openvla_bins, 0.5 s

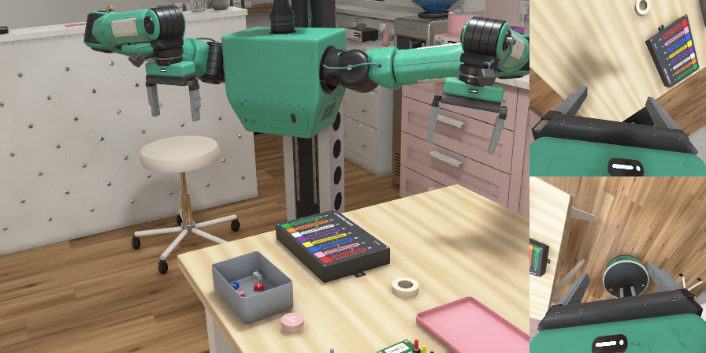R -211 -149 1440, 6 93 36, -86 -14 50, 110. L 395 -70 1232, -13 95 30, -94 -21 26, 110. Camera 1414, -6 -93 -36

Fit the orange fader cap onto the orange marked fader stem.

128 128 128 128 128 128 255 127 187 95 131 78 153 255
